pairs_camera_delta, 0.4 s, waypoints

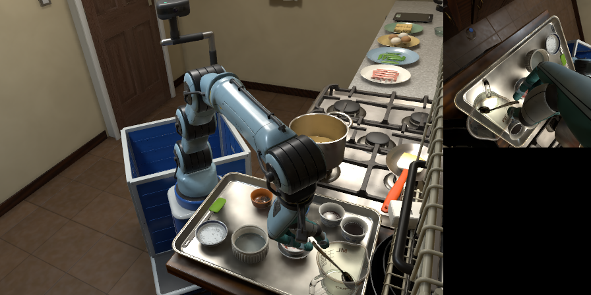R 193 201 748, 71 52 47, -68 33 66, 7, tips 18 38 148, 18 74 150, 7 52 88, -11 48 79, -26 47 71. Camera 719, -8 -82 -57

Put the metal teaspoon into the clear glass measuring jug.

position x=-30 y=-39 z=-7 grip=+15 thumb thumb_x=+0 thumb_y=-11 thumb_z=+0 index index_x=-1 index_y=+10 index_z=+0 middle middle_x=+0 middle_y=+0 middle_z=+0 ring ring_x=+0 ring_y=+0 ring_z=+0 little little_x=+0 little_y=+0 little_z=+0
